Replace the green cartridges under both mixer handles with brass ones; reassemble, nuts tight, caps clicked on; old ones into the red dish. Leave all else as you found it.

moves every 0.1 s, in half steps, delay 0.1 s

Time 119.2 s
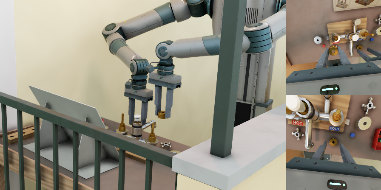C516 R501663704500600500424500565057e470570780 L525635660500600500424500565039e604549633

hold
hold
hold
R504506501
R504514501
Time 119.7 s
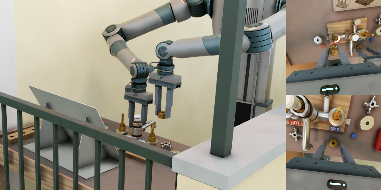C516 R501666704500600500424500565057e470572779 L525635660500600500424500565039e604549633

R502530501
R502540499
R502538499
R502530499
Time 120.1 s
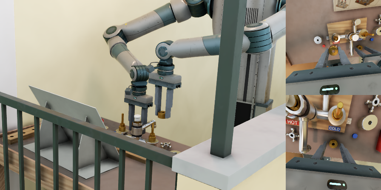C516 R501670705500600500424500565057e471574779 L525635660500600500424500565039e604549633

R502516501
R502508501
hold
hold
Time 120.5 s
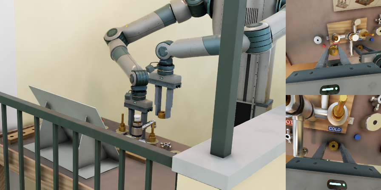C516 R501675704500600500424500565057e472576778 L525635660500600500424500565039e604549633

R502498499500500500469
hold
hold
hold
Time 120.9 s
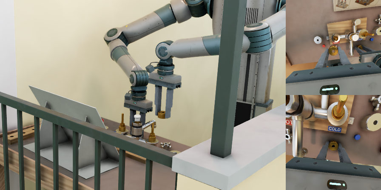C516 R501675704500600500424500565038e472576778 L525635660500600500424500565039e604549633

R504498501
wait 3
R502482501500496500500 L502498499500484500500
R502462499500492500500 L498498499500468500500
R497426495500482500500 L493498498500456500500
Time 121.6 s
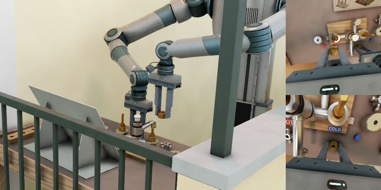C516 R501674704500600500424500565038e472576778 L525635660500600500423500564039e604549633

R491396488500474500500 L486498495500454500500
R481376476500468500500 L481498493498454501500
R474372464500464500500 L475498490498454501500
R461378448502464499500 L472498489499454502500
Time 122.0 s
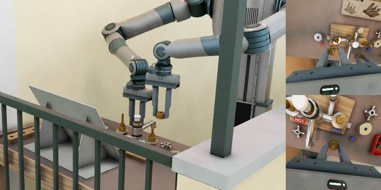C516 R499659702500600499416500554038e469568779 L523635659500600500409500541039e603550635

R451388434502464499500 L470500489501454502500
R444410424500464500500 L475504490501454502500
R444434424500464500500 L481510493500454500500
R457470441501468502500 L491514496498458501500
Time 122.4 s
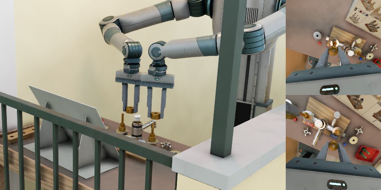C516 R492642694501600500407500537038e466560772 L518636657500600500402500518039e599551638

R474498464501474502500 L496512499498466501500
R489512482499484502500 L500508500
L502502501501490502500
hold
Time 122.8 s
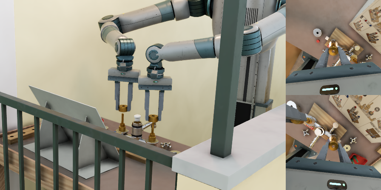C516 R485638684500600501402500520038e466559766 L516638657500600500400500495039e598552640

hold
L504496499500500500500
hold
R502504501 L504504499
